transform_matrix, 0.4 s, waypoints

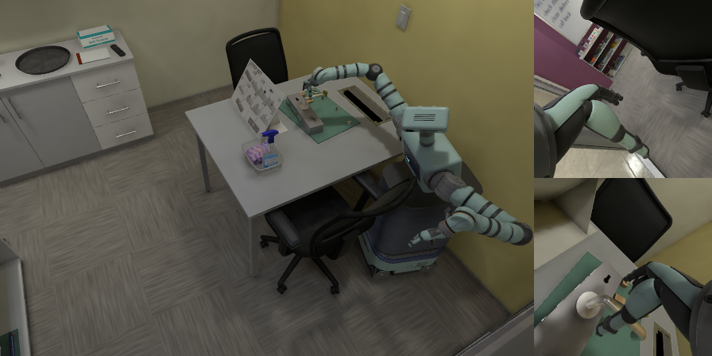R 550 -600 173, -1 -1 -100, 22 -98 1, 59, tips 13 -11 103, 13 86 105, 5 36 62. L 326 456 175, 0 0 -100, -100 0 0, 81, tips 13 10 103, 18 -89 104, 3 -89 105. Base. Camera 1088 1104 1440, -12 -65 -75, -99 16 2
right matrix: 0.975 0.220 -0.008 0.550 0.220 -0.975 -0.008 -0.600 -0.010 0.006 -1.000 0.173; gripper: 0.059; thumb: 0.013 -0.011 0.103; index: 0.013 0.086 0.105; middle: 0.005 0.036 0.062
left matrix: -0.001 -1.000 0.004 0.326 -1.000 0.001 0.002 0.456 -0.002 -0.004 -1.000 0.175; gripper: 0.081; thumb: 0.013 0.010 0.103; index: 0.018 -0.089 0.104; middle: 0.003 -0.089 0.105
base: 0.000 0.000 0.000

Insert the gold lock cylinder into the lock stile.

right matrix: 0.984 0.177 -0.022 0.529 0.177 -0.984 -0.009 -0.584 -0.023 0.005 -1.000 0.188; gripper: 0.042; thumb: 0.012 0.005 0.104; index: 0.012 0.076 0.105
